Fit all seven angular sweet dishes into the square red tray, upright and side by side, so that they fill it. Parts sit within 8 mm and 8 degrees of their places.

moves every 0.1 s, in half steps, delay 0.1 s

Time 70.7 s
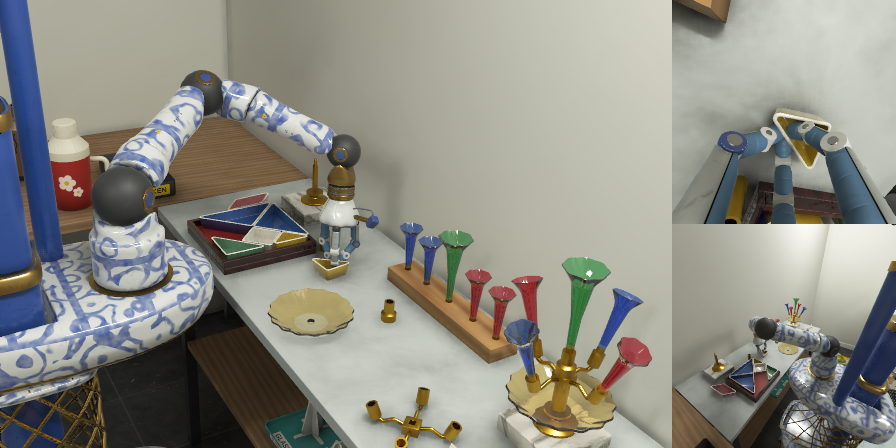C526 R508713641498599486407493465000t500493645i509506647m494502646e436626661

R503490500t500524483
R503476500t500525482i467479469
R503462500
R503450500e473476499
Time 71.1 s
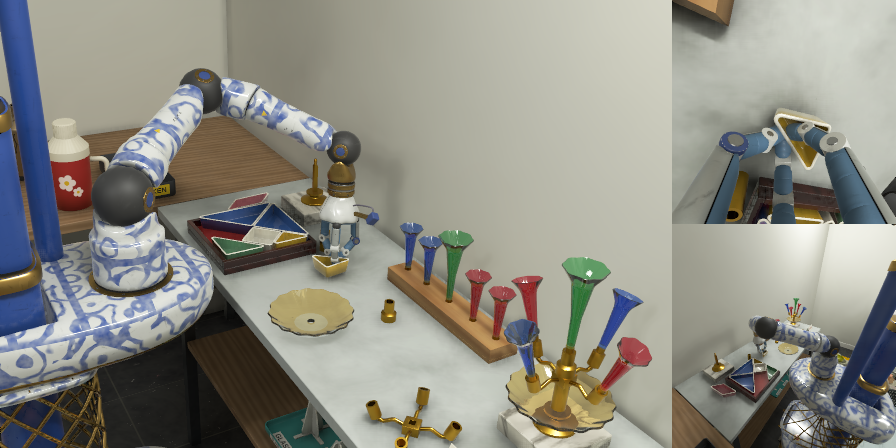C526 R508710641498599486407493465000t500494645i508506647m494502646e435624661

R503444500e473474499
R503452500e476476498
R503468500e478482498
R504486498e482490501
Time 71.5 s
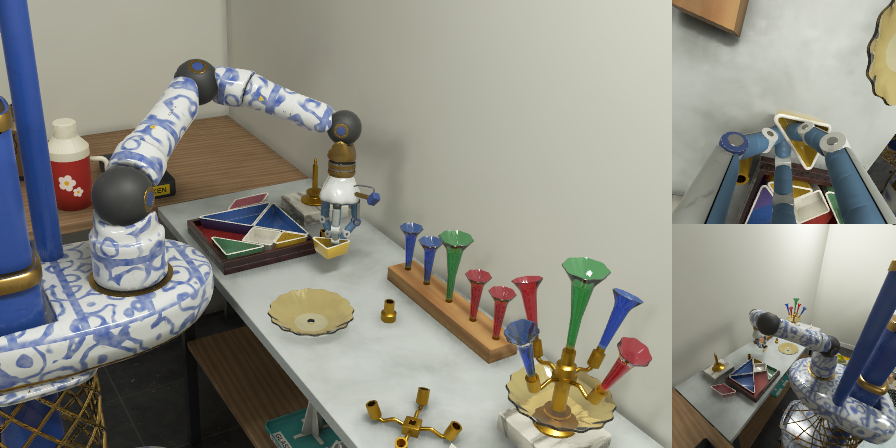C526 R508699641498599487407493465000t500494645i508506647m494502646e433619659

Re482496503
hold
hold
R495502503502492501500
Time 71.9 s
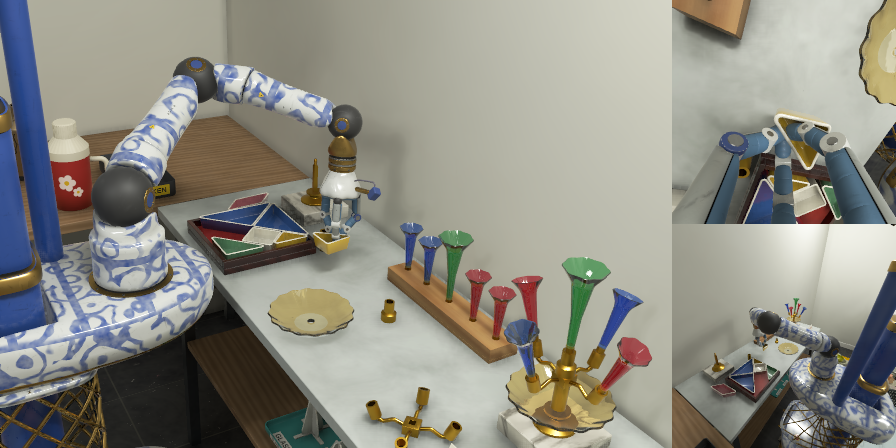C526 R508697641498599486407493465000t500494645i508506647m494502646e433618659

R487502507503482502500
R473502512503470502500
R461504517504456501500
R450504521504444501500
